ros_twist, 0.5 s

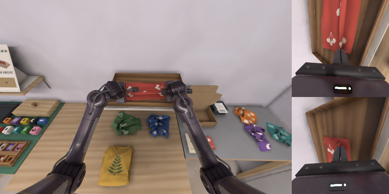R 651 -129 1176, 66 1 -75, -75 -5 -66, 2. L 638 129 1177, 66 -4 -75, -75 -5 -66, 2. Base. Head 0 45. Camera 138 1 1657, 71 0 -71, 0 -100 0

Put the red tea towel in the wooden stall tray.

right_twist: {linear: {x: -0.014, y: -0.001, z: -0.004}, angular: {x: 0.00, y: 0.00, z: 0.00}}
right_gripper: {position: 0.000}
left_twist: {linear: {x: -0.013, y: -0.003, z: -0.005}, angular: {x: 0.00, y: -0.02, z: -0.02}}
left_gripper: {position: 0.000}
cmd_vel: {linear: {x: 0.000, y: 0.000}, angular: {z: 0.000}}
head: {pan: 0.00, tilt: 0.00}
